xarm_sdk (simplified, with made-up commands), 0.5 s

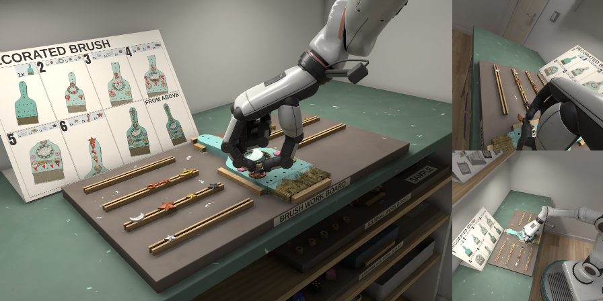R 453 -291 863, 7 9 -99, 89 44 11, 1, tips 25 51 155, 25 82 157, 9 64 90, -14 61 80, -31 59 72. Base. Camera 183 320 1205, 44 -80 -41, -89 -46 -4
arm.set_servo_cartesian([452.6, -291.0, 862.7, 174.0, -2.7, 116.7])
arm.set_gripper_position(6)
arm.move_thumb(24.7, 50.8, 154.7)
arm.move_index(25.4, 82.1, 157.4)
arm.move_middle(9.2, 64.1, 89.5)
arm.move_ring(-14.0, 60.9, 79.5)
arm.move_little(-31.2, 59.3, 72.1)
base.move(0.0, 0.0, 0.0)

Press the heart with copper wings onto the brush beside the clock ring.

arm.set_servo_cartesian([451.5, -319.8, 864.4, 174.0, -2.2, 101.3])
arm.set_gripper_position(0)
arm.move_thumb(25.7, 62.7, 148.8)
arm.move_index(27.5, 70.0, 151.2)
arm.move_middle(9.1, 63.6, 90.2)
arm.move_ring(-14.4, 60.5, 79.9)
arm.move_little(-30.7, 59.3, 72.1)
